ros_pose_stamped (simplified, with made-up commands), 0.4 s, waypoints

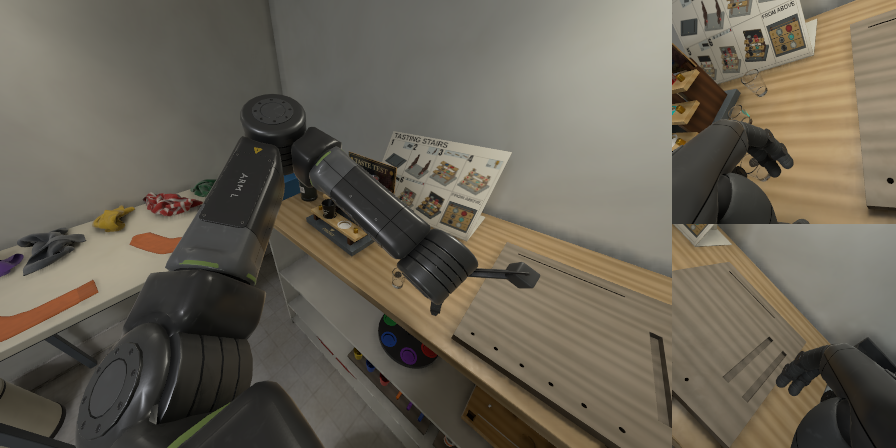R 400 -301 234, 8 3 -100, 96 26 9, 61, tips 14 9 124, 24 85 126, 6 85 125, -10 40 66, -21 39 60. L 410 135 112, 9 -12 -99, -87 -50 -1, 49, tips 15 -15 124, 24 -78 125, 6 -79 125, -10 -40 66, -21 -39 59. Base. Head 46 34. Camera 76 61 512, 55 59 -59, 72 -70 -3
right_pose: {position: {x: 0.4000, y: -0.3011, z: 0.2335}, orientation: {x: 0.609, y: 0.792, z: 0.036, w: 0.026}}
right_gripper: {position: 0.0615}
right_thumb: {thumb_x: 0.0145, thumb_y: 0.0087, thumb_z: 0.1244}
right_index: {index_x: 0.0241, index_y: 0.0851, index_z: 0.1258}
right_middle: {middle_x: 0.0065, middle_y: 0.0852, middle_z: 0.1252}
right_ring: {ring_x: -0.0098, ring_y: 0.0402, ring_z: 0.0661}
right_little: {little_x: -0.0214, little_y: 0.0391, little_z: 0.0598}
left_pose: {position: {x: 0.4098, y: 0.1347, z: 0.1119}, orientation: {x: 0.863, y: -0.499, z: 0.069, w: 0.032}}
left_gripper: {position: 0.0486}
left_thumb: {thumb_x: 0.0152, thumb_y: -0.0149, thumb_z: 0.1244}
left_index: {index_x: 0.0237, index_y: -0.0783, index_z: 0.1252}
left_middle: {middle_x: 0.0059, middle_y: -0.0785, middle_z: 0.1252}
left_ring: {ring_x: -0.0097, ring_y: -0.0403, ring_z: 0.0662}
left_little: {little_x: -0.0213, little_y: -0.0392, little_z: 0.0595}
base: {forward: 0.0000, left: 0.0000, turn_left: 0.000}
head: {pan: 0.800, tilt: 0.602}

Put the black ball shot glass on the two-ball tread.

right_pose: {position: {x: 0.3998, y: -0.3013, z: 0.2336}, orientation: {x: 0.605, y: 0.795, z: 0.036, w: 0.026}}
right_gripper: {position: 0.0617}
right_thumb: {thumb_x: 0.0145, thumb_y: 0.0082, thumb_z: 0.1244}
right_index: {index_x: 0.0241, index_y: 0.0852, index_z: 0.1258}
right_middle: {middle_x: 0.0064, middle_y: 0.0854, middle_z: 0.1252}
right_ring: {ring_x: -0.0098, ring_y: 0.0402, ring_z: 0.0660}
right_little: {little_x: -0.0211, little_y: 0.0392, little_z: 0.0593}
left_pose: {position: {x: 0.4287, y: 0.1726, z: 0.1096}, orientation: {x: 0.737, y: -0.674, z: 0.050, w: 0.022}}
left_gripper: {position: 0.0487}
left_thumb: {thumb_x: 0.0144, thumb_y: -0.0155, thumb_z: 0.1244}
left_index: {index_x: 0.0237, index_y: -0.0782, index_z: 0.1252}
left_middle: {middle_x: 0.0058, middle_y: -0.0786, middle_z: 0.1252}
left_ring: {ring_x: -0.0098, ring_y: -0.0395, ring_z: 0.0652}
left_little: {little_x: -0.0208, little_y: -0.0392, little_z: 0.0589}
base: {forward: 0.0001, left: 0.0001, turn_left: 0.000}
